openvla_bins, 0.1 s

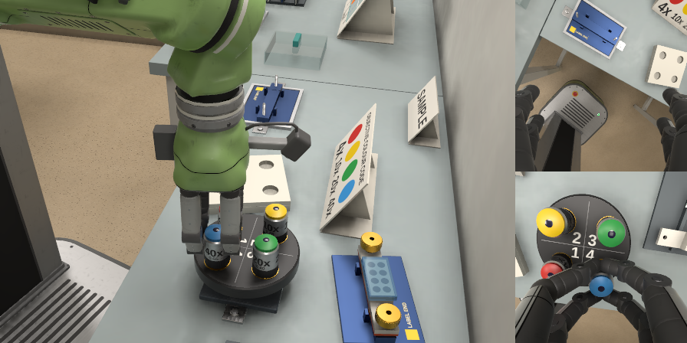R -44 70 571, -1 80 60, -3 60 -80, 0, tips 19 -6 146, 18 7 146, -18 7 146, -18 -5 146. L -113 -285 817, 17 85 50, 25 45 -86, 126, tips 18 74 147, 18 -74 147, -18 -74 147, -18 74 147. Camera 481, 2 -80 -60

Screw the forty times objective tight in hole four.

128 128 128 127 162 153 0 128 128 128 128 128 128 128 127 128 128 129 128 128 128 128 128 128 128 255 128 128 128 128 128 128 128 128 128 128 128 128
